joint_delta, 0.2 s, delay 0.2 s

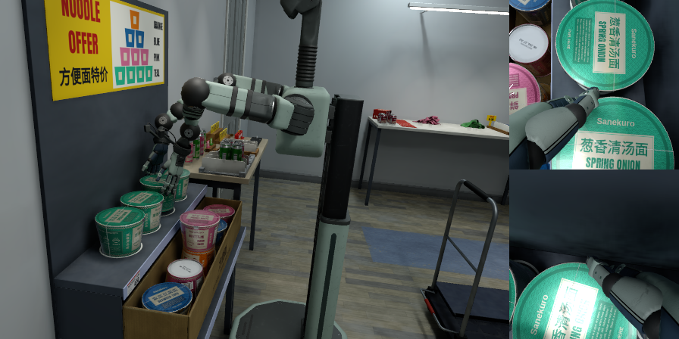R joints 105 -8 28 57 3 -45 52, 557 74 335, -49 66 -57, 59 -23 -77, 27, tips 55 76 72, 27 112 90, 5 120 95, -18 111 92. L joints 103 23 65 105 66 16 127, 534 99 340, 71 -40 -58, 31 -56 77, 24, tips 53 -77 71, 27 -109 92, 5 -118 96, -18 -113 91. Torso joints 790. Base. Camera 57 1338 773, 11 -95 -29, -99 -13 7

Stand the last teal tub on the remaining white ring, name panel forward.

R505502506504497494502482t496502499i500497502m501495504r501497502 L506503505504498499500484t497499499i499504503m500506504r500498498 B500500500
